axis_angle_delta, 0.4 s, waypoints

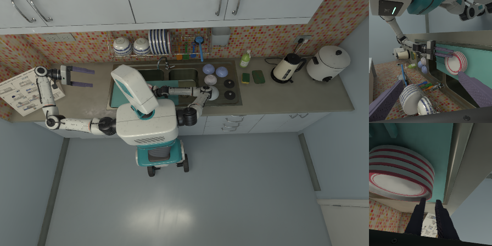R 411 101 86, 22 79 -57, -96 27 0, 23. L 402 362 398, 8 -86 -50, -5 50 -86, 128. Base. Camera -392 -174 1350, 39 -3 -92, -12 -99 -2

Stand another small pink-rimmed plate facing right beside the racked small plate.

right position: 0.1 0.2 -1.4; rotation: 0.19 -0.50 -0.84 0.1
left position: 0.0 0.0 0.0
base: 0.0 0.0 0.0
